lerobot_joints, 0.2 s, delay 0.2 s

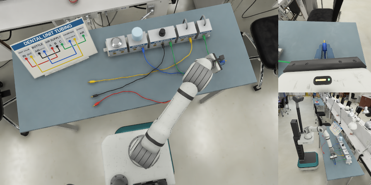R joints 44 59 95 52 -34 -26, 502 -562 57, 18 -78 -60, -97 -22 1, 14. Torso joints 524. Base. Camera 108 18 1367, 21 -3 -98, -16 -99 0
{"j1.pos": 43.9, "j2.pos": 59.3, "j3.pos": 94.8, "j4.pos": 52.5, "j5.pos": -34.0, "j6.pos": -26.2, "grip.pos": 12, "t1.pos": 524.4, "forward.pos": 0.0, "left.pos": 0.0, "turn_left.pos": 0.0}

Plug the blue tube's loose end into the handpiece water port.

{"j1.pos": 44.3, "j2.pos": 54.3, "j3.pos": 103.0, "j4.pos": 22.9, "j5.pos": -31.9, "j6.pos": -10.9, "grip.pos": 0, "t1.pos": 524.4, "forward.pos": 0.0, "left.pos": 0.0, "turn_left.pos": 0.0}
